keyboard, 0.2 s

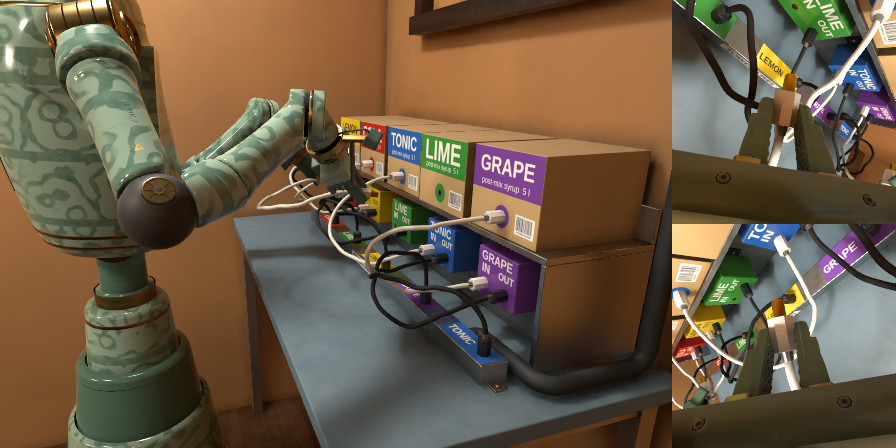R 45 195 877, 44 72 54, -1 61 -79, 20. L -43 221 1152, 67 72 -19, 47 -61 -64, 20. Base. Camera 1253, 0 28 96, 100 1 0

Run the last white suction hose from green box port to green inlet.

R> d36 r5 w11 i2 q3 l1 x20 L> d44 r3 w8 k1 e3 l2 x20
